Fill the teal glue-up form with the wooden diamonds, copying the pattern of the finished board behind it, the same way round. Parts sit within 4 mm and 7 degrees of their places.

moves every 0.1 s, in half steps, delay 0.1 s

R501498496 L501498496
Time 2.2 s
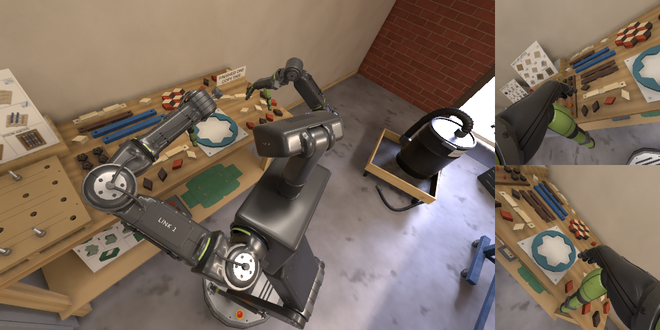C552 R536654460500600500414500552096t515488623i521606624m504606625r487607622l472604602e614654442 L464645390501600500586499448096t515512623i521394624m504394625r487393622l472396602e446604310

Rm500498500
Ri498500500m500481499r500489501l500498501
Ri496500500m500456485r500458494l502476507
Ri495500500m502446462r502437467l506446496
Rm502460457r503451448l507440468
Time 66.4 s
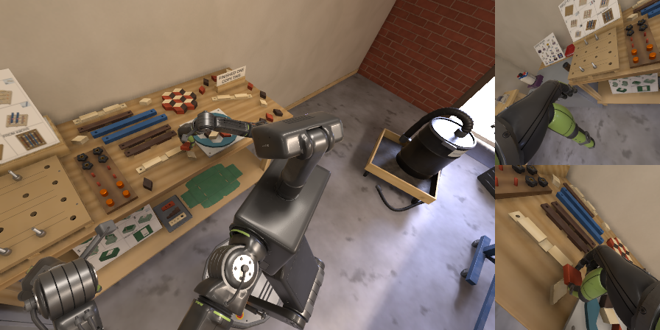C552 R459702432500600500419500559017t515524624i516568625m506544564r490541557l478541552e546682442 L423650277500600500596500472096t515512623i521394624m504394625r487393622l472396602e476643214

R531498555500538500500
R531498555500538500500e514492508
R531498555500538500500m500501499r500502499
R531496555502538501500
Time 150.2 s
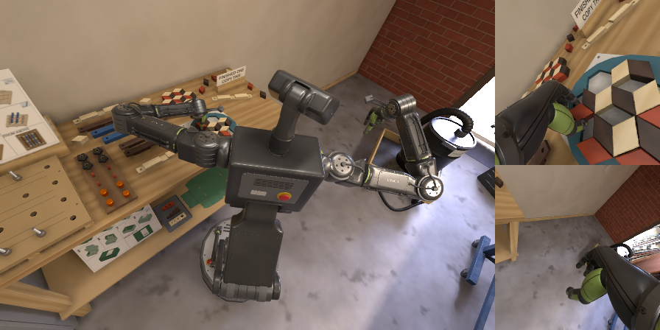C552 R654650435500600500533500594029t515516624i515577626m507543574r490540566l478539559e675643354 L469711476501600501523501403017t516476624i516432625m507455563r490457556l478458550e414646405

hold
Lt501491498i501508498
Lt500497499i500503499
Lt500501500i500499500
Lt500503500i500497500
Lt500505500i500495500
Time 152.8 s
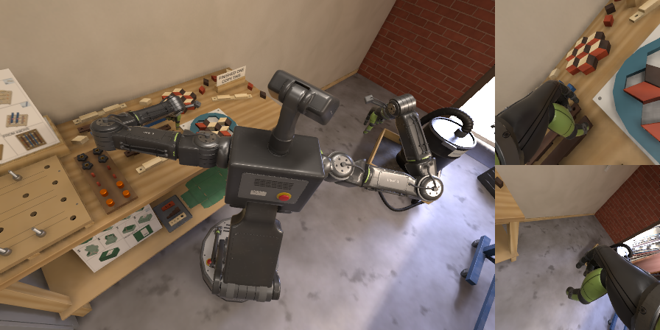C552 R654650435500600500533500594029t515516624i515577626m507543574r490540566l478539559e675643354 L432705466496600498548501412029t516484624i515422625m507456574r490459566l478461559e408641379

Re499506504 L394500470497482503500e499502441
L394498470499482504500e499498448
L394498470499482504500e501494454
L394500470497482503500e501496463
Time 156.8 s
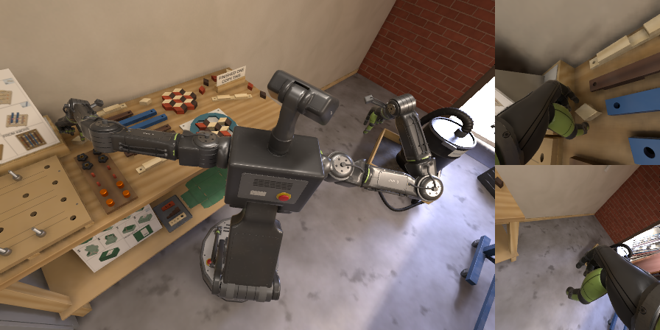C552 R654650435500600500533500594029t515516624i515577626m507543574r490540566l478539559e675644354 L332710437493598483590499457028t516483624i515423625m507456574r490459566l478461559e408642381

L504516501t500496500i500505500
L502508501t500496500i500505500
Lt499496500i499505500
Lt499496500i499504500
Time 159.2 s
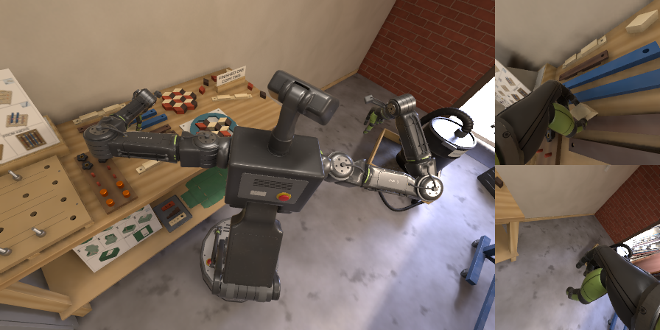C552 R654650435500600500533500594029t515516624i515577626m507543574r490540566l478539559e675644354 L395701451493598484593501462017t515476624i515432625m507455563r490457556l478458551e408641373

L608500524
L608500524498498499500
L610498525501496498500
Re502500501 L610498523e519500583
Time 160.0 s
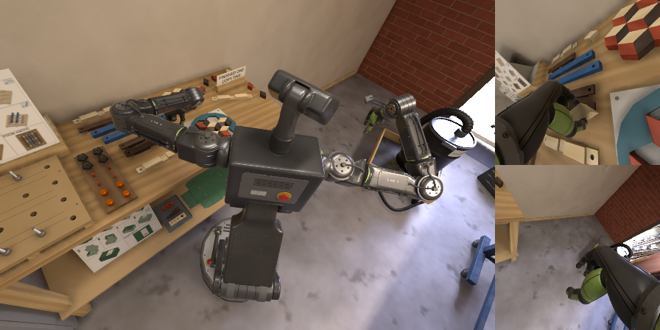C552 R654650435500600500533500594029t515516624i515577626m507543574r490540566l478539559e675644354 L445701462493598483594500466017t515476624i515432625m507455563r490457556l478458551e417644410

L606498524501496498500e558488593
L594498520e559478583
Re501498498 L579498516500498500500e555470567
L555498510500498500500e542470546
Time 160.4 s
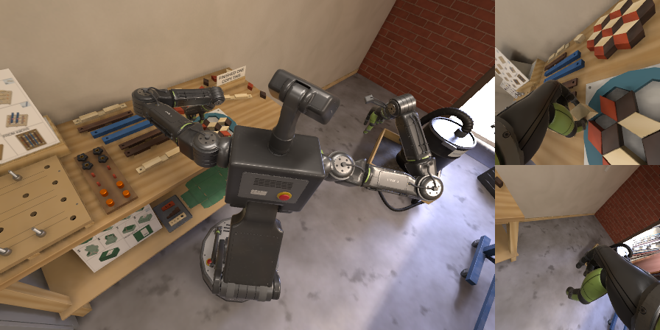C552 R654650435500600500533500594029t515516624i515577626m507543574r490540566l478539559e675644354 L464701466494598483595500468017t515476624i515432625m507455563r490457556l478458551e426641425

L534498506e532476531
L516498503501498498500e513486512
hold
hold
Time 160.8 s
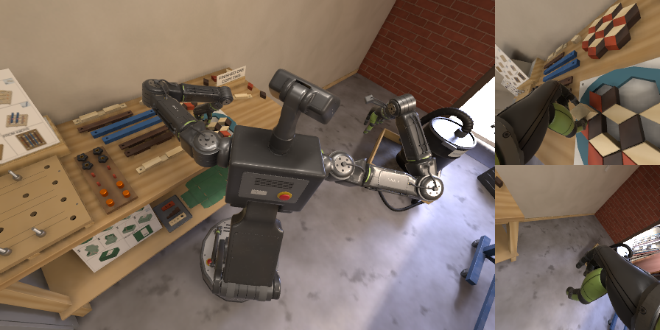C552 R654651435500600500533500594029t515516624i515577626m507543574r490540566l478539559e675644354 L471702468494598483595500469017t515476624i515432625m507455563r490457556l478458551e433636432

hold
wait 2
L497500497
L495500496
hold
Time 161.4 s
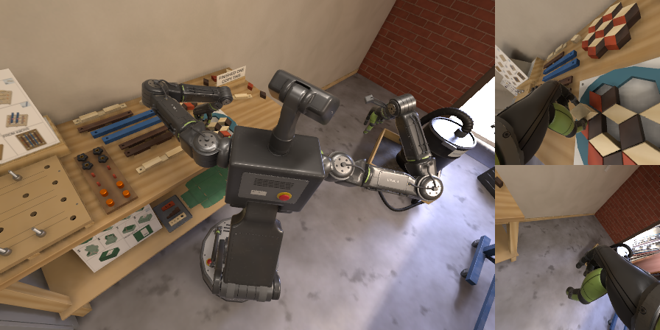C552 R654651435500600500533500594029t515516624i515577626m507543574r490540566l478539559e675644354 L471702468494598483595500469017t515476624i515432625m507455563r490457556l478458551e433636432

hold
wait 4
L496506499499502502500
L496514501e508494507
L496516499e505490504
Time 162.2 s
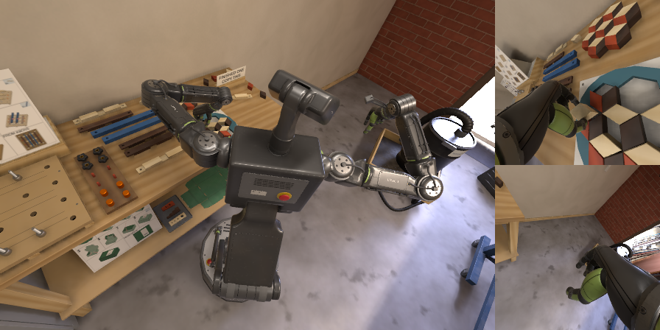C552 R654651435500600500533500594029t515516624i515577626m507543574r490540566l478539559e675644354 L470702468494598483595501469017t515476624i515432625m507455563r490457556l478458551e433637432

L498514499500500500500e505494504
L501516498e508496507
L502512499500498500500e512492510
L502508501e508492507
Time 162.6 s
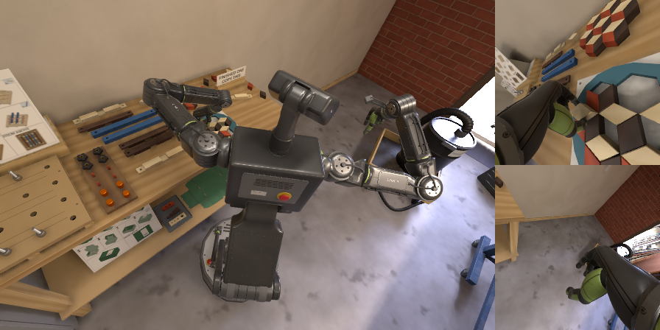C552 R654650435500600500533500594029t515516624i515577626m507543574r490540566l478539559e675643354 L470706468493598482595501469017t515476624i515432625m507455563r490457556l478458551e435635434

L500506500e505492504
Le502494501
hold
Lt499488498i502513497
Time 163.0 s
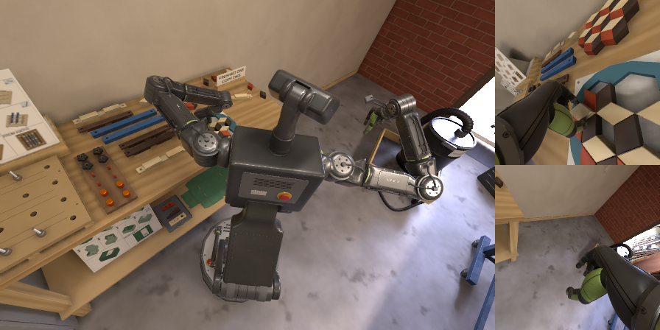C552 R654651435500600500533500594029t515516624i515577626m507543574r490540566l478539559e675644354 L470708468493598482595501469017t515476624i515432625m507455563r490457556l478458551e436633434

L499498498
Lt500491498i502510498
Lt501497499i501503499
Lt501501500i500499500
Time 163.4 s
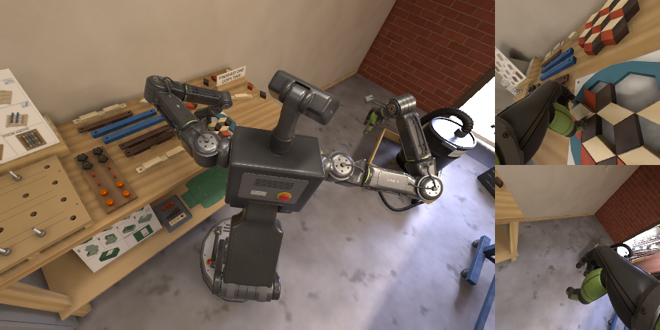C552 R654651435500600500533500595029t515516624i515577626m507543574r490540566l478539559e675644354 L470708468493598482595501469017t514476624i515432625m507455563r490457556l478458551e436633434

Lt501503500i499497500
Lt500504500i499496500
Lt500503500
Li500497500m500501504r500502502l500501501
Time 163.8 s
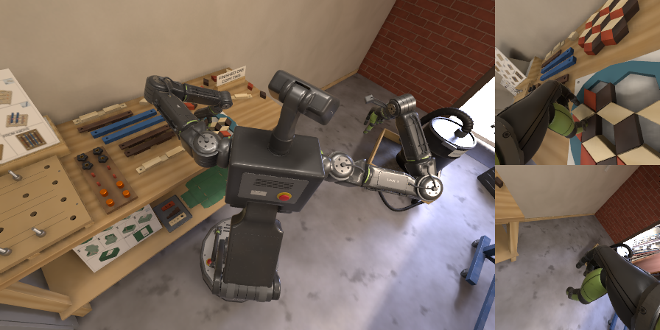C552 R654651435500600500533500594029t515516624i515577626m507543574r490540566l478539559e675644354 L471708468493598482595501469023t515480624i514428625m507455563r490457556l478458551e436633434

Lm500500506r500502506l501502505
Lt500501500i500498500m500500506r500500505l500501504
Lm499500506r500501503l500500504
Lm499501505r500500502l500501504
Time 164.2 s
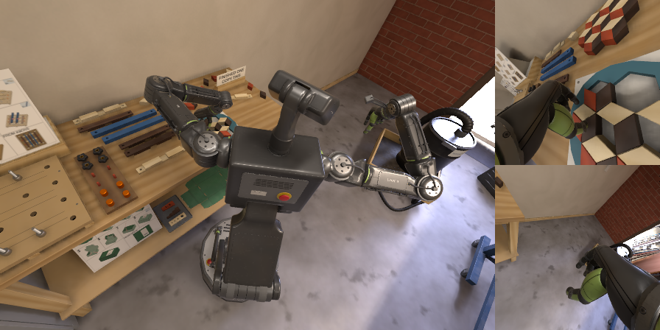C552 R654651435500600500533500594029t515516624i515577626m507543574r490540566l478539559e675644354 L470708468493598482595501469025t515481624i514425625m507456569r490459561l478460555e436633434

Li501500500l501501504
Lm500500502r500500502
L499496498t500502500i500498500r500500502
L499486498r500500502l500500501
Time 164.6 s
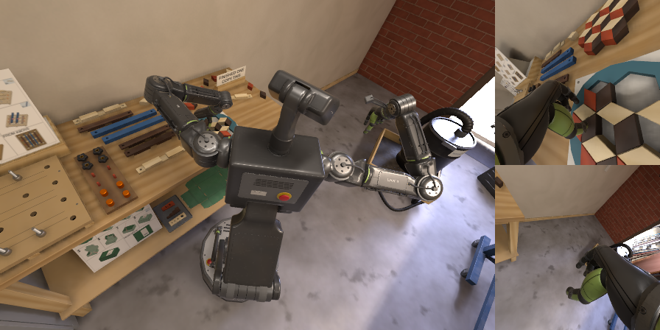C552 R654651435500600500533500594029t515516624i515577626m507543574r490540566l478539559e675644354 L470708468493598482595501469026t515481624i515425625m506457574r490459563l479461559e436633434

L496476499r500500502
L491482503502502499500
L481492507507502498500
L464498516509502497500
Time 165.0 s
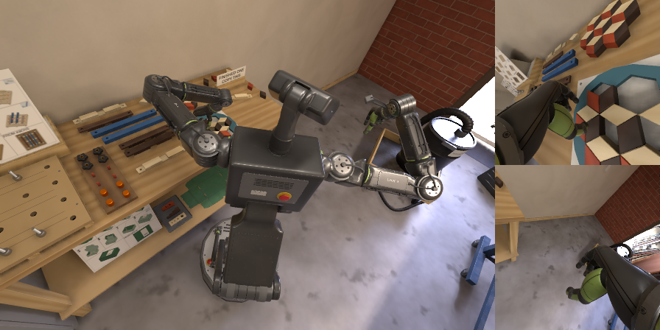C552 R654651435500600500533500594029t515516624i515577626m507543574r490540566l478539559e675644354 L469704469494598484595501469028t515483624i515423625m506456574r490459566l479461560e434632432

L444498527514502496500
L426498538514504494500
L413498547514504494500e455504449
L408498549514504494500e461502450
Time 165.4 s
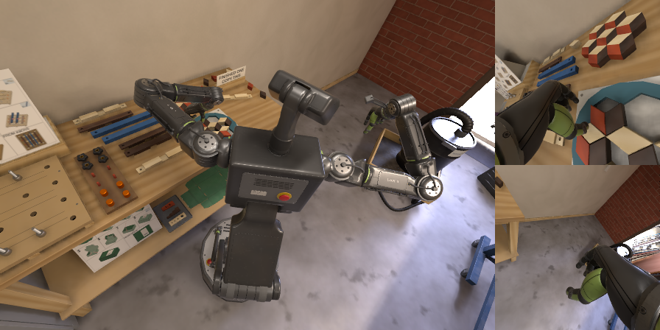C552 R654651435500600500533500595029t515516624i515577626m507543574r490540566l478539559e675644354 L459704475496600491594501467028t515483624i515423625m506456574r490459566l479461560e427633426

L408498549516504494500e469504457
L408498549516504496500
L408498549516502496500
L408500549514502494500
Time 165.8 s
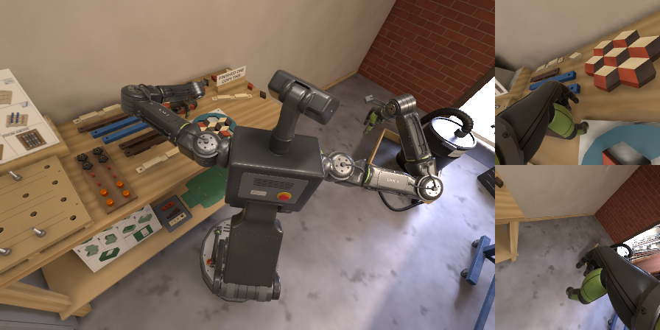C552 R654650435500600500533500594029t515516624i515577626m507543574r490540566l478539559e675644354 L437704487501600503593500464028t515483624i515423625m506456574r490459566l479461560e419635414

L409500552514504494500
L409498552516504494500
L410498550516504494500e496504493
L410498550516504494500e500502500
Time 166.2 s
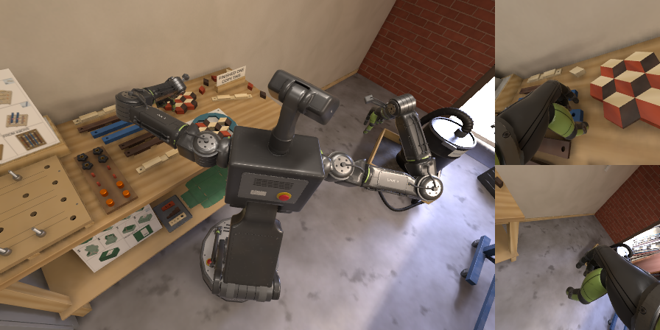C552 R654650435500600500533500594029t515516624i515577626m507543574r490540566l478539559e675644354 L418705499506599514593500462028t515483624i515423625m506456574r490459566l479461560e417637411

L412498551516502494500e506506514
L411498552514502494500
L413500551514504494500
L422506545514504494500
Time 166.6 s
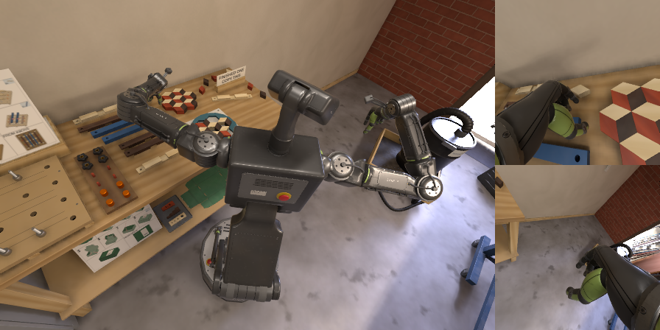C552 R654650435500600500533500594029t515516624i515577626m507543574r490540566l478539559e675644354 L398705510511597523592499460028t515483624i515423625m506456574r490459566l479461560e419639415

L435512537514504494500
L455514526514502496500
L469514518511500497500
L486508510507500498500
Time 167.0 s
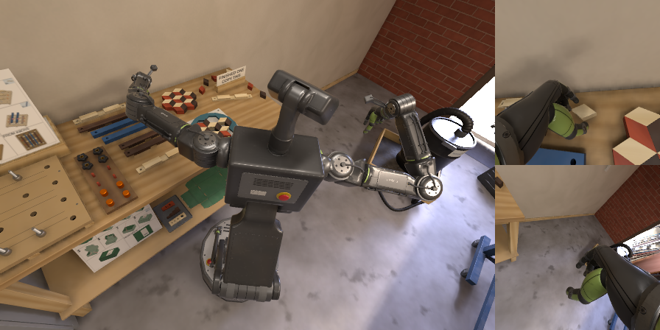C552 R654650435500600500533500594029t515516624i515577626m507543574r490540566l478539559e675644354 L386707518515593532591500458028t515483624i515423625m506456574r490459566l479461560e423644421

hold
hold
hold
hold
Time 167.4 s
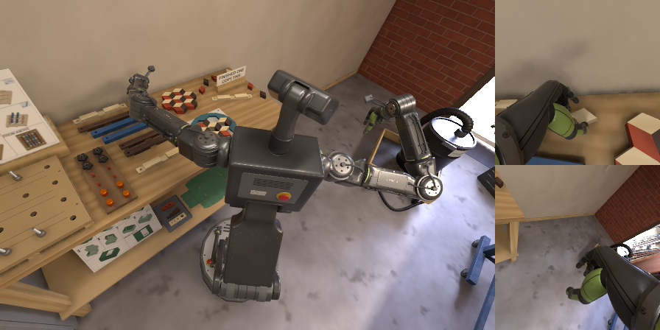C552 R654650435500600500533500594029t515516624i515577626m507543574r490540566l478539559e675644354 L384708519516593534591500458028t515483624i515423625m506456574r490459566l479461560e424645421

hold
L502496499
hold
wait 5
L503508497
